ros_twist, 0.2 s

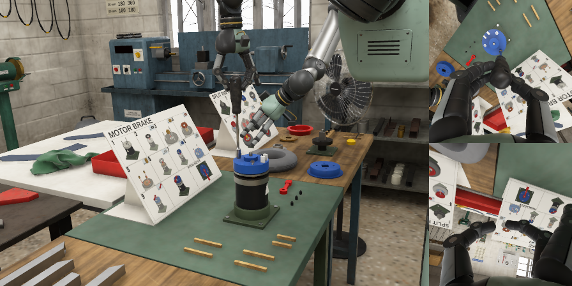R 503 -258 202, 76 -3 -65, -21 93 -29, 15, tips 0 -17 129, 23 103 129, 0 15 131, -23 102 130. L 439 -6 382, -2 1 -100, 72 69 -1, 19, tips 0 19 145, 23 -18 146, 0 -18 146, -23 -78 145. Base. Camera -50 987 543, 47 -84 -28, -88 -48 -5

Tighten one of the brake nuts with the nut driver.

right_twist: {linear: {x: 0.000, y: 0.000, z: 0.000}, angular: {x: 0.00, y: 0.00, z: 0.00}}
right_gripper: {position: 0.014}
right_thumb: {thumb_x: 0.000, thumb_y: 0.000, thumb_z: 0.000}
right_index: {index_x: 0.000, index_y: 0.000, index_z: 0.000}
right_middle: {middle_x: 0.000, middle_y: 0.000, middle_z: 0.000}
right_ring: {ring_x: 0.000, ring_y: 0.000, ring_z: 0.000}
left_twist: {linear: {x: -0.002, y: -0.005, z: -0.014}, angular: {x: -0.04, y: 0.01, z: -0.08}}
left_gripper: {position: 0.005}
left_thumb: {thumb_x: 0.000, thumb_y: 0.000, thumb_z: 0.000}
left_index: {index_x: 0.000, index_y: 0.000, index_z: 0.000}
left_middle: {middle_x: 0.000, middle_y: 0.000, middle_z: 0.000}
left_ring: {ring_x: 0.000, ring_y: 0.000, ring_z: 0.000}
cmd_vel: {linear: {x: 0.000, y: 0.000}, angular: {z: 0.00}}
